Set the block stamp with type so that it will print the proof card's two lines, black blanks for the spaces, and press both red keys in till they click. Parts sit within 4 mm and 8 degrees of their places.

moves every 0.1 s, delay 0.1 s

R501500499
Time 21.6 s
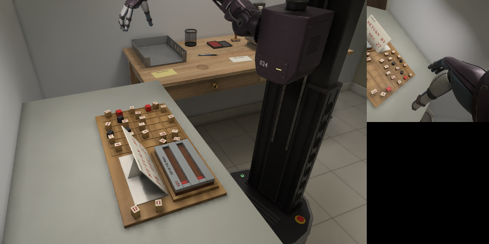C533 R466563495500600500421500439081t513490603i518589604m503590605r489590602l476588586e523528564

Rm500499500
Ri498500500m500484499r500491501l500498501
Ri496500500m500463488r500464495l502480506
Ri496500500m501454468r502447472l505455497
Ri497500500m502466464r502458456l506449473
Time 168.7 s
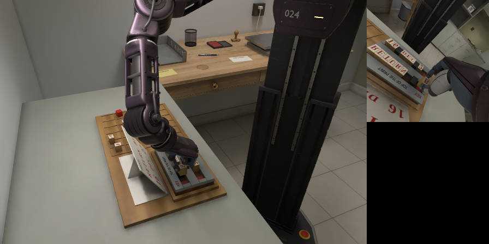C533 R505625384501600500592499538007t513526604i513553605m506537553r492536547l482535543e489536419

R501515501
R500510504
R498505507
R497501509
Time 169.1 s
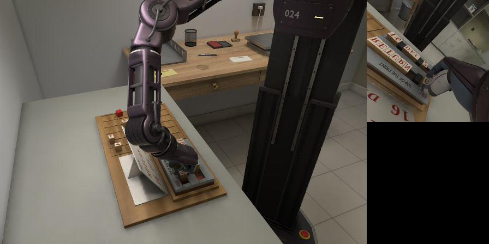C533 R505630385501600500592500538007t513526604i513553605m506537553r492536547l482535543e490540419

R497500509
R498499509
R498499508
R499500506
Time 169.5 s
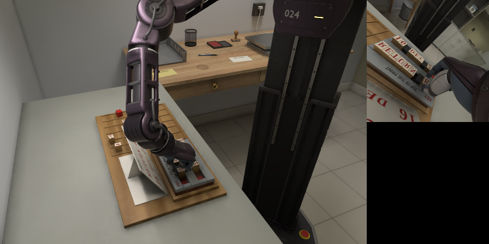C533 R503630388500600500592500538007t513526604i513553605m506537553r492536547l482535543e488539422

R499501504
hold
hold
hold
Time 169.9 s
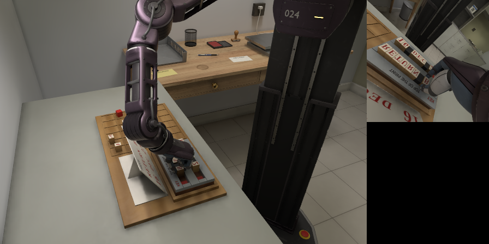C533 R503630389501600500592500538007t513526604i513553605m506537553r492536547l482535543e488539423

Rt500509497i501491497
Rt499500500i500499500
R502500500t500498500i500502500
Rt500496500i500504500
R501498500t500495500i500506500m500500502r500500501l500500501
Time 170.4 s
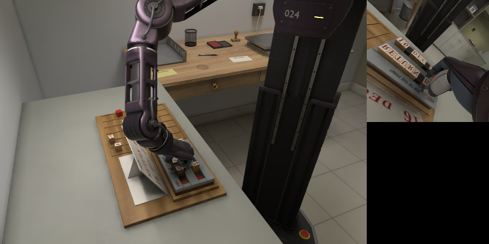C533 R503630389500600500592500538010t513523604i513554606m506537553r492536547l482535543e488539423

R501495500i500505500m500500505r500497503l500499503
R501488501t500498500i500502500r500499505
R501481503500501500500m499500505r500499503l501499504
R499476517499506500500m499499504r500500502l500500503
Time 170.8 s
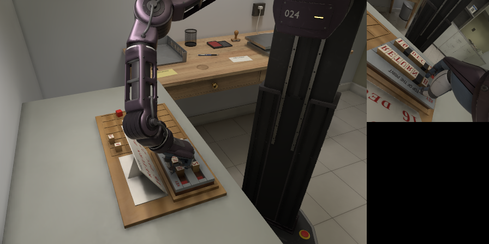C533 R503627389500600500592500538017t513519604i513559606m506537558r492534551l482534546e486536424

R496475533498514500500m500499503r500500502e473478549
R488476549497523499500m500500502l500500501
R478480555496530499500r500500502l500500501
R470488554496534499500r500500503l501499502
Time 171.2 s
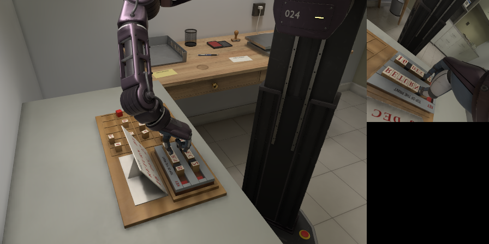C533 R499618403500600496598500518016t513519604i513559606m505536562r492534553l482534548e476527448

R466495549495535500500m500500501
R462499543495535500500
R458500538495535501500
R453502533496536502500
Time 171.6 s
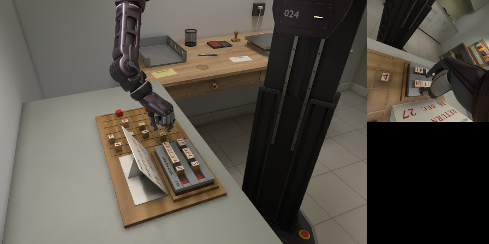C533 R486616421497599490596500471016t513519604i513559606m505536562r492534556l482533550e477524475

R450506529496535503500
R447516524497535503500
R444523518497534503500
R446523509497531504500
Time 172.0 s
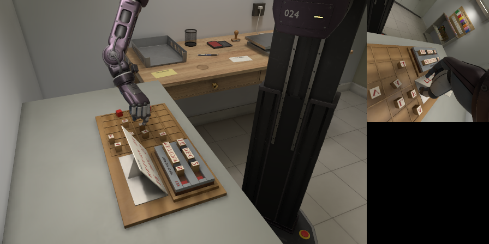C533 R465620433489599489571500430016t513519604i513559606m505536562r492534556l482533550e479526483

R451517502498526504500
R465510496499518503500
R479505493499509502500
R492501493499503501500
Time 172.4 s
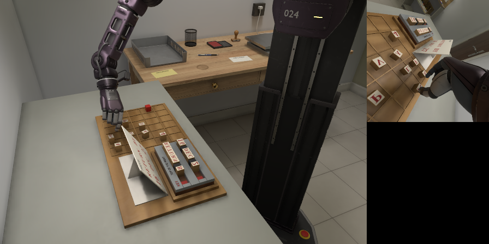C533 R447626434482598491546500411016t513519604i513559606m505536562r492534556l482533550e479532478

R498500497
hold
hold
hold
hold
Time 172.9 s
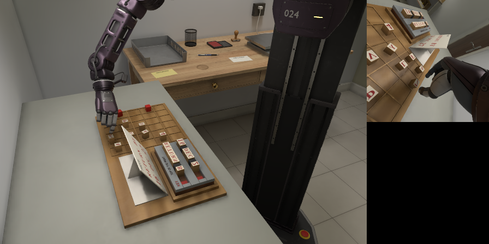C533 R446626433482598490545499411016t513519604i513559606m505536562r492534556l482533550e479533477

hold
R501499498
hold
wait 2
R502507500
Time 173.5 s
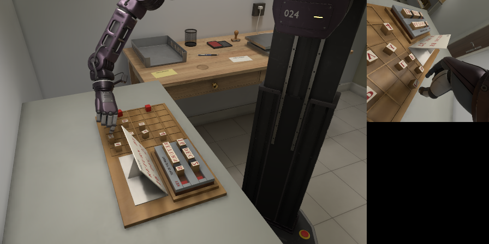C533 R446626433482598490545499411016t513519604i513559606m505536562r492534556l482533550e479533477

R502515499501501501500
R502520499
R501519499
R501515500500500500500
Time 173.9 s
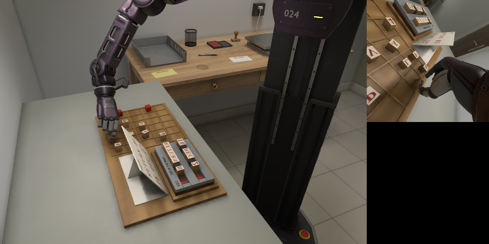C533 R446633433481598491544500410016t513519604i513559606m505536562r492534556l482533550e480539474

R502510500t500505500i500494500
R501505500
R501502500i500494500
Rt500504500i500495500
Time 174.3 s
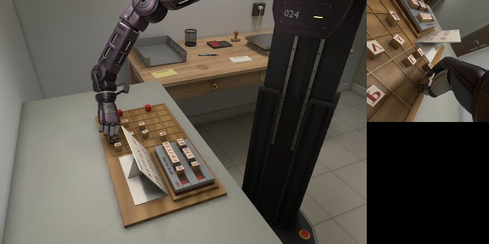C533 R446636433481598491544500410010t513523604i513554606m505536562r492534556l482533550e481542472

R501500499t500499500i500498499
Rt500506498i501492497m500500499r500500499l500500499
Rt501513496i502486495m500500497r500500497l500500498
Rt502518494i503483494
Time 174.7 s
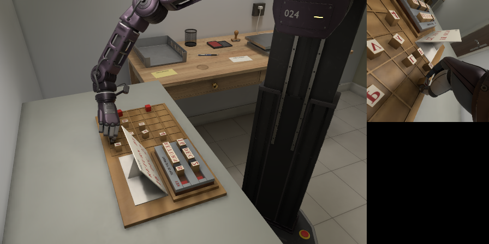C533 R446636432481598491544500410008t513524604i513552605m505537561r492534554l482533549e481542471

R501496500m500500497r500500497l501500498
R502492500m500500497l501500498
R501484500i502483494r500500498
R501476500m500500497r500500498l500500498e494478509
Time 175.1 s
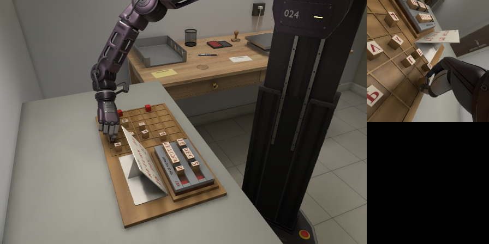C533 R446634432481598491544500410007t513525604i513552605m505537558r492534552l483533547e480539473

R508471499500497500500
R522472498500490500500m500500497r499500498l500500498
R539474494500481500500
R553475487500473500500
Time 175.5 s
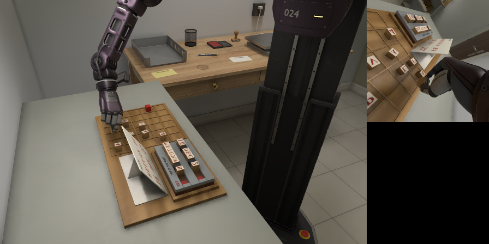C533 R453623431482598489555501416007t513525604i513552605m505537554r492533549l482533545e479528480

R560480479500468499500m500501498r500501499l500501499
R562489474500465499500
R560497470500464499500
R559500468500464499500
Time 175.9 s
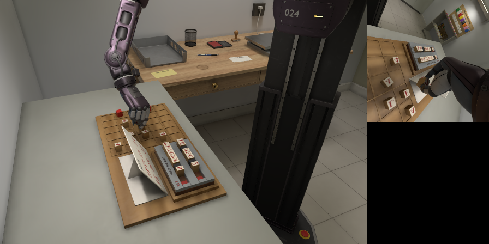C533 R477618422489598482586500449008t513525604i513552605m505538553r492534548l482534544e478525478

R556500465500465500500r500501499l500501499e493504459
R556499463500465500500e494503449
R553501461501466500500
R552505458501466500500
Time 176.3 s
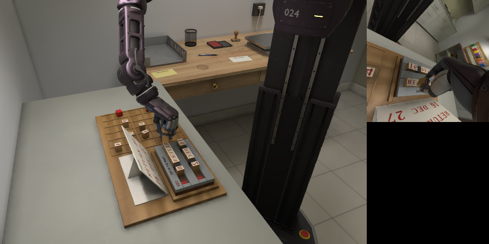C533 R498618408498598479600501493008t513525604i513552605m505538553r492535548l482535543e475526460

R547508457500467500500
R540510459500471499500r500501499
R528509468500479499500
R517506478500487500500
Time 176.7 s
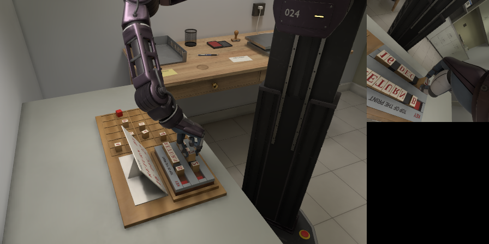C533 R514622392507598481595500532008t513525604i513552605m505538553r492536547l482535543e480532435

R507503489500494500500
hold
hold
hold
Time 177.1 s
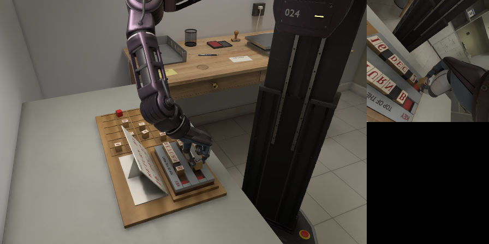C533 R515623389508598481593500537008t513525604i513552605m505538553r492536547l482535543e482533432

hold
hold
R501499501
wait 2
R501500500
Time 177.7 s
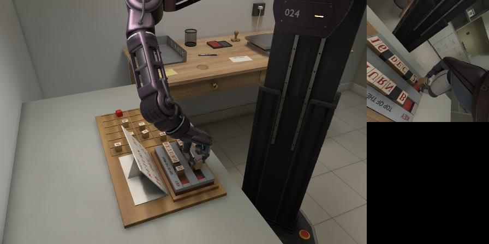C533 R515623389508598481593500537008t513525604i513552605m505538553r492536547l482535543e482533432

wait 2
R501506501
R501513501499499501500
R502516502
R501515502
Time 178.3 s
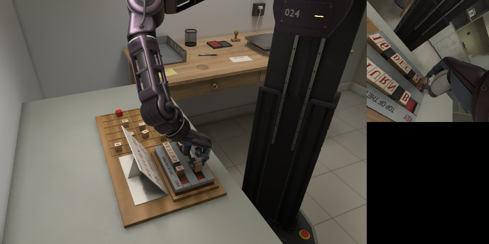C533 R515627389508598480593501538008t513525604i513552605m505538553r492536547l482535543e483536431

R501511502
R500506502
R500502502
hold
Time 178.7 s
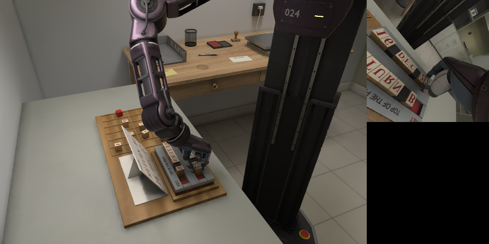C533 R515630390508598480593501538008t513525604i513552605m505538553r492536547l482535543e484538431

hold
R501500500
hold
Rt500508498i501491497
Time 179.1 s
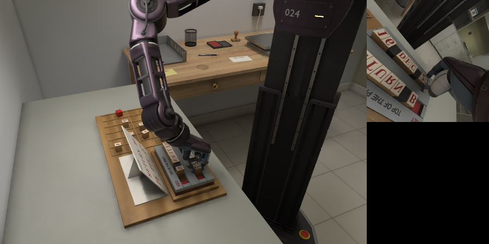C533 R515630390507598480593501538008t513525604i513552605m505538553r492536547l482535543e484538431

R501500500500500499500t500499500i500499500
Rt500498500i500502500
Rt500496500i500504500
R501499500t500496500i500505500
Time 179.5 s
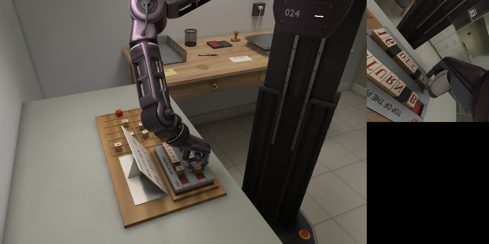C533 R515630390508598480593500538012t512522604i513554606m505538553r492536547l482535543e484539431

R501497500t500497500i500505500
R501492500t501500500m500499504r500499503l500500501
R501484500m500500505l500498505
R499482503501505500500t500500501m500500505r500499506l500499503
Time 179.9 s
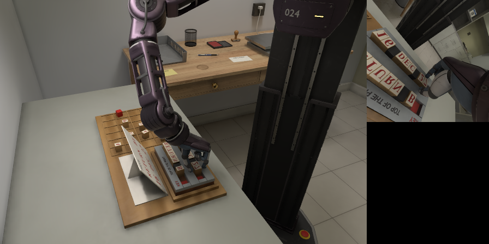C533 R515627390508598480593500538016t513520604i513559606m505537556r492535549l482534545e483537432

R495486508501513500500m500500505
R489492515502524500500l500500501
R483496522503534501500m500499503r500500502
R480499526503542501500m500500502
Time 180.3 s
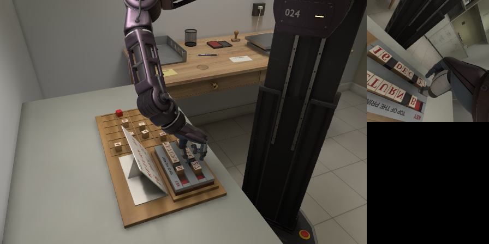C533 R510624395502598481600500510016t513519605i513559606m505537561r492534554l481533547e478532443

R479500527503544500500l500500501e490488548
R479500527503545499500r500500501l501500501
R478499526503544499500r500499501l501499503
R478499526503544498500
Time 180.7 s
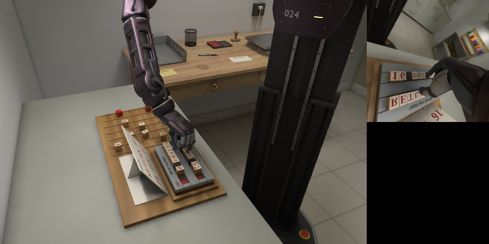C533 R501624406493599487588500452016t513519605i513559606m506537562r492534555l482533549e476528461

R478499527502544498500l500500501
R478500527502544498500
R478499526502544498500
R478499525502544497500
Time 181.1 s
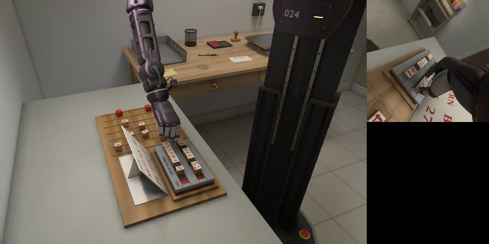C533 R492624417491599495545500411016t513519605i513559606m506537562r492534555l482533550e477525476

R477500526501544497500
R476500526500544497500
R477499527500544497500
R477499526499544497500
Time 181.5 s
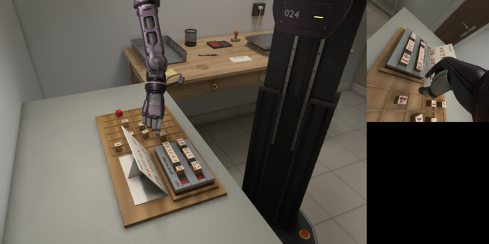C533 R483624428495600501486500401016t513519605i513559606m506537562r492534555l482533550e481525488

R477499526499544498500
R478502524499541498500
R480506522499537498500
R486509516499527499500
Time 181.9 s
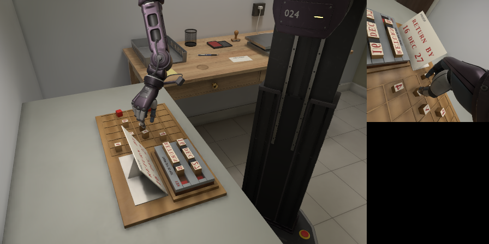C533 R475625438499600501435500424016t513519605i513559606m506537562r492534555l482533550e482524492

R492507509499517500500
R497503504500508500500
hold
hold
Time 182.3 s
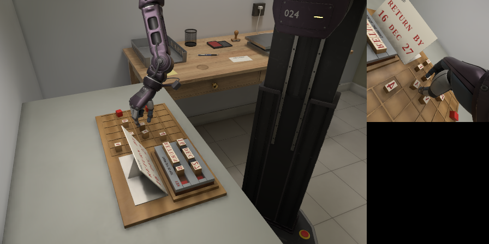C533 R472626441500600500424500435016t513519605i513559606m506537562r492534555l482533550e482525491

hold
hold
R500500499
R500500498
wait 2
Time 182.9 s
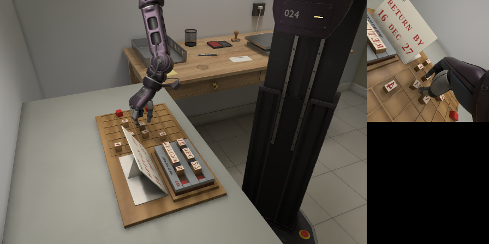C533 R472627440500600500424500435016t513519605i513559606m506537562r492534555l482533550e482526491

hold
R503507498e497504491
R504514497500499500500
R503519496
R502519498
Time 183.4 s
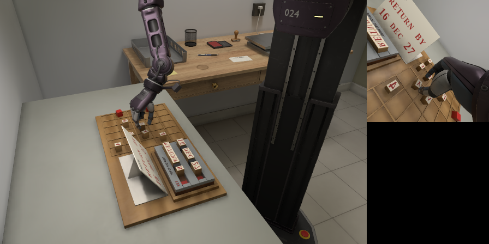C533 R473630440500600500425500434016t513519605i513559606m506537562r492534555l482533550e481528487

R501515499
R501509499t500507500i500494500
R501505499
R501503499t500507500i500494500
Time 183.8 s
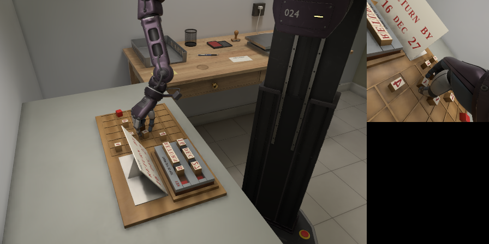C533 R473636440500600500425500434012t513523605i513556606m506537562r492534555l482533550e481532484

Rt500504499i500496499
Rt501510497i502490497m500500499r500500499l500500499
Rt502516494i503484494m500500497r500500497l500500498
Rt502518494i503483494l501500498
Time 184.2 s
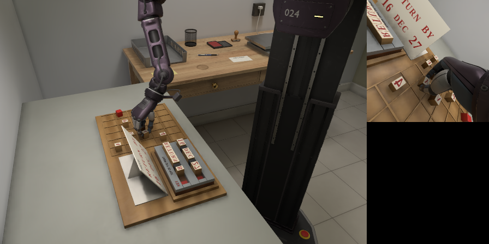C533 R473636439500600500425500434007t513526605i513554605m506537561r492534555l482533549e481532483

Rm500500497r500500497l501501498
R501497500t502518494i502483494m500500497l501501498
R501492500r500500498l500500498
R501484499m500500497r500500498l500500498
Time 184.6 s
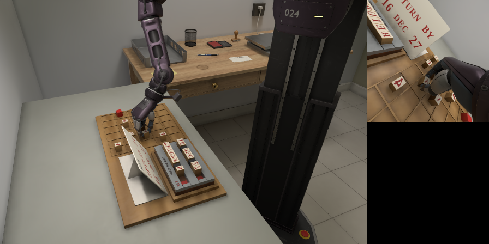C533 R473636440500600500425500434007t513526605i514553605m506537557r492534551l483534546e481531484

R500476499r500500498l500500498
R502472496500496500500m500500498r500500498
R506472491500488499500m500500498r500501498l500501498
R511478484500476499500
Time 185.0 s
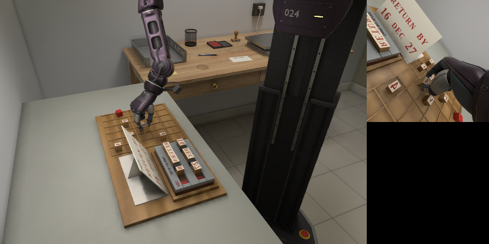C533 R473627439500600500427500432007t513526605i514553605m506537555r492534549l482534544e482525490

R514486476500465500500
R517493471499458500500
R518498469500456500500m500501499r499501499
R518499469500455500500
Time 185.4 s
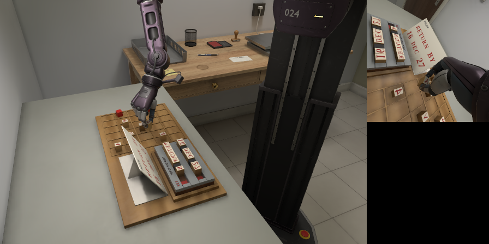C533 R479622430500600500466500406007t513526605i514553605m506537553r492534548l482535543e481524489

R518499469500456500500
R518499469500456499500
R518499469500456500500e489501458
R518499469500456500500
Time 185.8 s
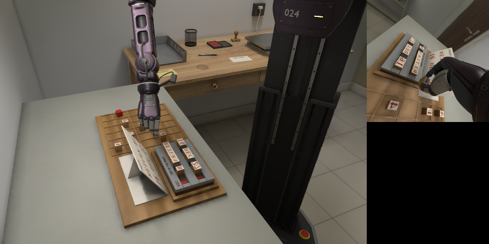C533 R486622418500600500525500403007t513526605i514553605m506538553r491535547l482535543e477524475

R519500471501456500500e496510461
R519499470500455500500e498513458
R519500471501456500500
R519500470500456500500
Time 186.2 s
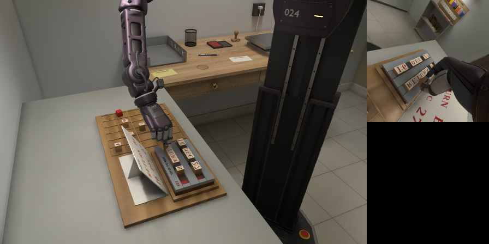C533 R492622406500600500576500435007t513526605i514553605m506538553r491535547l482535543e475528459

R519499469500456500500
R519499470500456499500
R519499470501456500500
R518500472501459500500
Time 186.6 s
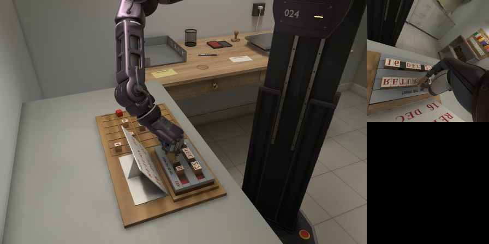C533 R499622394500600500599500489007t513526605i514553605m506538553r491535547l482535543e479532437

R516500475500464500500
R512501483500473500500
R508502490500483500500
R504502496500492501500t503518494r500501500
